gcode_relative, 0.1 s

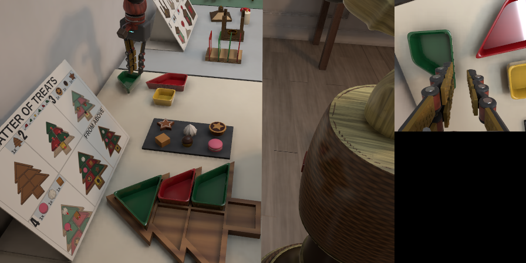R 847 -205 875, 9 1 -100, -99 -5 -9, 20. Camera 226 685 1481, 30 -70 -65, -92 -40 1

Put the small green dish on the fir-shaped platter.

G91 G1 X5.4 Y-5.4 Z-4.3 A0.1 B0.0 C0.9 S20.0
